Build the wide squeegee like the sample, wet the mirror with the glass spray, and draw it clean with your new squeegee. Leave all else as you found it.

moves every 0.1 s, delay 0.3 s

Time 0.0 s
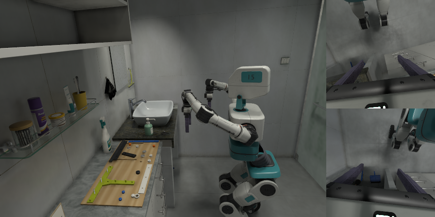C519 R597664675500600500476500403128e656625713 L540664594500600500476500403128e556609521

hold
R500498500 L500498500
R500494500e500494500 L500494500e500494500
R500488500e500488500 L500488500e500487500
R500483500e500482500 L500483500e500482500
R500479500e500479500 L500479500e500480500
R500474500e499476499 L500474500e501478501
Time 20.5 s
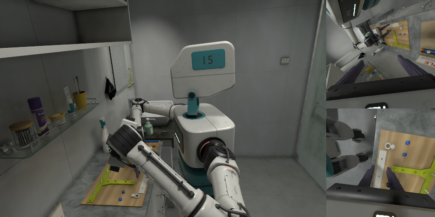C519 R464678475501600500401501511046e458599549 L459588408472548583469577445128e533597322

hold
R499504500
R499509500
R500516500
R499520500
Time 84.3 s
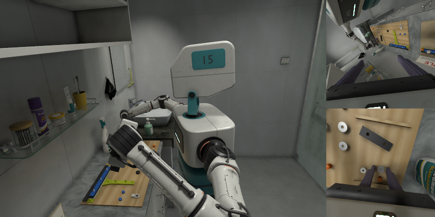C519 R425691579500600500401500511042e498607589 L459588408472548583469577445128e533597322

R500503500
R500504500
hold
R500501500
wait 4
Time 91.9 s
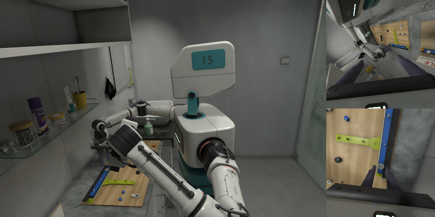C519 R405677507500600500401500512036e461606556 L459588408472548583469577445128e533597322

R537496530
R541499533
R543501534
R542500533
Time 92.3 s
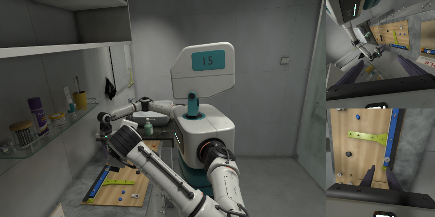C519 R414669514500600500401500512042e468601566 L459588408472548583469577445128e533597322

R542500533
R542501534500499499500
R540503532
R536505528
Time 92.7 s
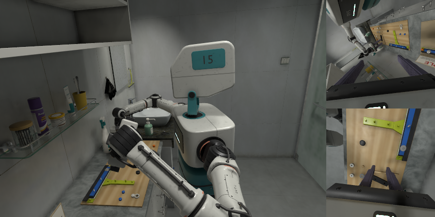C519 R430668527499600500401499512042e485602582 L459588408472548583469577445128e534597322

R528510522
R519516515
R511519509
R504518504
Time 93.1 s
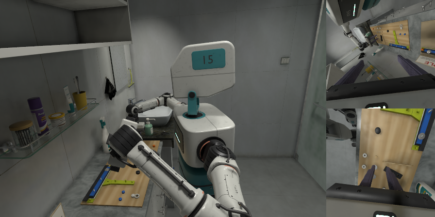C519 R449669542499600500401499511042e506604592 L460588408472548583469577445128e533597322

R501513501500500500500
R500508500
hold
hold
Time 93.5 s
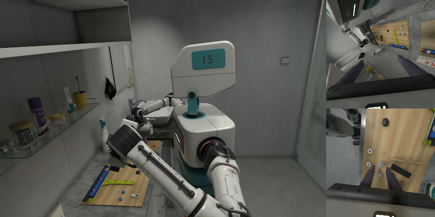C519 R455677546500600500401500511042e513605594 L459588408472548583469577445128e533596322

hold
R499504500
R500509499
R500515499
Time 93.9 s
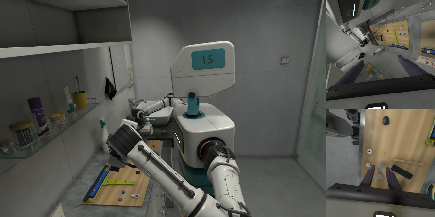C519 R455679546500600500401500511042e513606594 L459588408472548583469577445128e533596322

R500519499
R500518500
R500514500
R500508500
